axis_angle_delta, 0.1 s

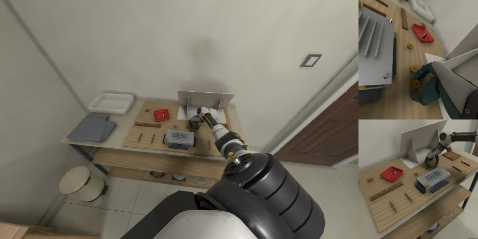R 470 -547 27, 0 0 -100, 98 19 0, 38, tips 15 20 124, 24 73 125, 7 74 125, -10 40 66, -21 39 60. Base. Head -39 45. Camera 54 -57 760, 55 -44 -71, -63 -78 0

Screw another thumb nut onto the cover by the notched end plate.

position: 0.0 0.0 0.0; gripper: 2.5; thumb: 0.0 0.8 0.0; index: 0.0 -0.9 0.0; middle: 0.0 -0.9 0.0; ring: 0.0 0.0 0.0; little: 0.0 0.0 0.0
base: 0.0 0.0 0.0
